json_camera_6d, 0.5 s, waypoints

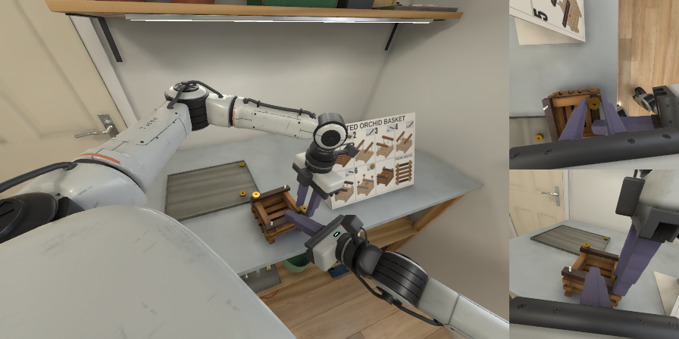R 103 135 498, -52 -17 84, 82 -37 43, 0. L 152 118 517, -1 77 64, 42 58 -69, 34. Base. Head 43 40. Camera 524, 0 -77 -64
{"right": {"position": [0.103, 0.135, 0.498], "rotation": [-0.239, -0.914, -0.329, 0.821, -0.371, 0.433], "gripper": 0.000}, "left": {"position": [0.152, 0.118, 0.517], "rotation": [0.907, -0.267, 0.327, 0.422, 0.585, -0.693], "gripper": 0.034}, "base": [0.000, 0.000, 0.000], "head": [0.751, 0.699]}

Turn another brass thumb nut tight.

{"right": {"position": [0.104, 0.139, 0.501], "rotation": [-0.243, -0.916, -0.319, 0.822, -0.369, 0.434], "gripper": 0.000}, "left": {"position": [0.152, 0.118, 0.517], "rotation": [-0.022, -0.641, 0.767, 1.000, -0.010, 0.021], "gripper": 0.034}, "base": [0.000, 0.000, 0.000], "head": [0.750, 0.699]}
